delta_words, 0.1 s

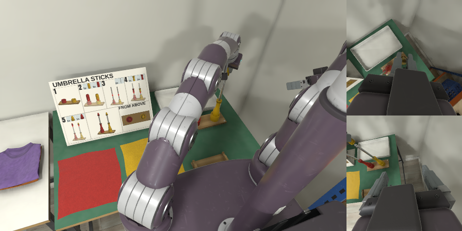R 533 567 716, -23 71 66, 94 0 33, 94. L 266 588 830, 25 82 51, 90 0 -45, 17. Base. Camera 1680, 4 74 68, 100 -5 0

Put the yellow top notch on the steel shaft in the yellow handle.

R right 0 L down 1 near 1 tipaway 0 close 17 B500500500
